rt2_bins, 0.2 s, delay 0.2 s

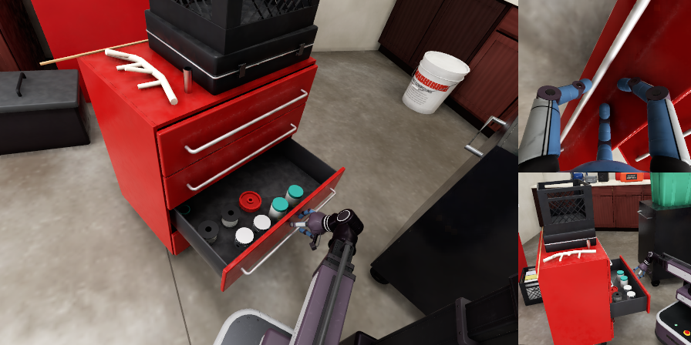R 178 -547 433, 58 -21 -79, 74 -27 61, 44, tips 0 -30 147, 26 15 147, -26 15 147. Camera 212 128 1371, 17 -66 -73, -90 -40 15

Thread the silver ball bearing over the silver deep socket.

0 128 128 144 128 127 128 176 128 128 128 128 128 128 128 128 128
